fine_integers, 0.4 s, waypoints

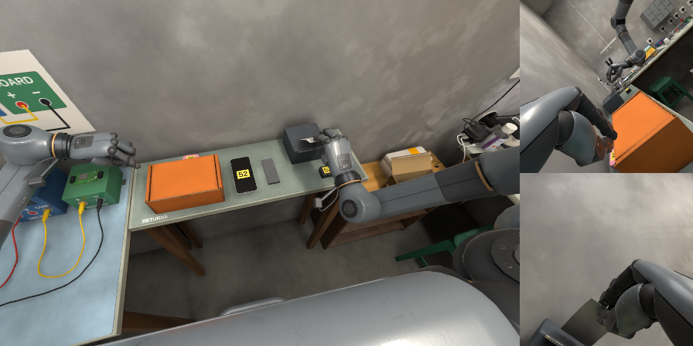R 527 -274 139, 91 3 -42, 42 2 91, 0, tips 17 40 122, 24 52 124, 6 53 124, -13 42 58. L 552 250 134, 7 -50 -86, 3 86 -50, 0, tips 13 -42 121, 24 -50 125, 6 -44 69, -13 -41 61. Base. Head -12 55. Camera 120 -14 621, 56 -11 -82, -20 -98 0
52689,-27387,13940,15007,15536,9842,0,1671,4014,12212,2397,5240,12424,560,5252,12388,-1344,4176,5753,55158,25040,13385,222,29556,-7963,0,1347,-4159,12116,2370,-4969,12469,560,-4418,6867,-1330,-4099,6052,0,0,0,-2008,9638

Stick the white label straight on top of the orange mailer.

52280,-21248,17513,15118,15435,9876,0,1779,4907,11884,2304,4558,12146,560,4753,12131,-1328,4154,5766,55194,25040,13369,218,29558,-7957,0,1405,-4174,12068,2362,-4980,12439,560,-4418,6878,-1345,-4095,6063,8,0,0,-1994,9631
